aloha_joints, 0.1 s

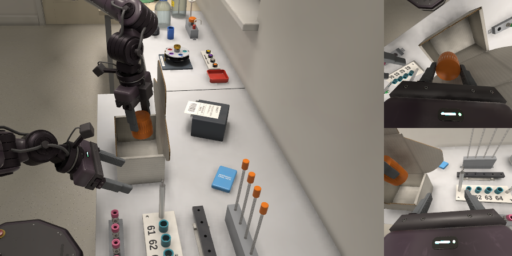R joints 5 57 -72 105 38 -27 -129, 428 -218 140, 81 11 -57, 14 -99 0, 82. L joints 52 2 -70 64 -79 -48 106, 484 -56 182, 15 -1 -99, 54 84 7, 58. Torso joints 945. Base. Camera 427 -865 776, 19 77 -60, 98 -19 7
[0.913, 0.030, -1.216, 1.125, -1.376, -0.838, 1.844, 0.53, 0.088, 0.999, -1.264, 1.836, 0.655, -0.469, -2.257, 0.74, 0.945, 0.000, 0.000, 0.000]

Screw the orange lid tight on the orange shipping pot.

[0.873, -0.006, -1.127, 1.057, -1.368, -0.913, 2.140, 0.44, 0.088, 0.999, -1.265, 1.836, 0.655, -0.469, -2.257, 0.74, 0.945, 0.000, 0.000, 0.000]
